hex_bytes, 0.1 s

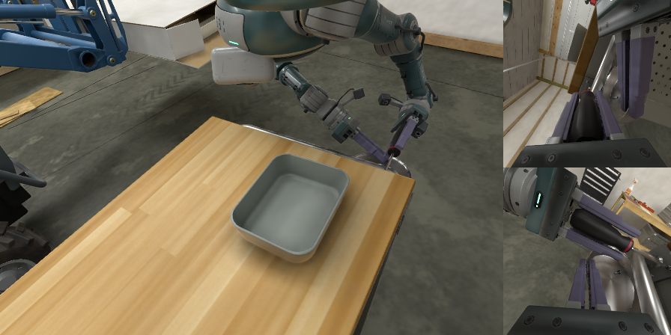R 260 552 564, 68 50 -54, -42 -35 -84, 5. L 264 493 523, -57 -1 -82, -36 90 24, 32. Camera 1395, -9 69 72, 99 14 0

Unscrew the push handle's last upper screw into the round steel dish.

800800800800800800FE78007FF8007F57FF695FFF
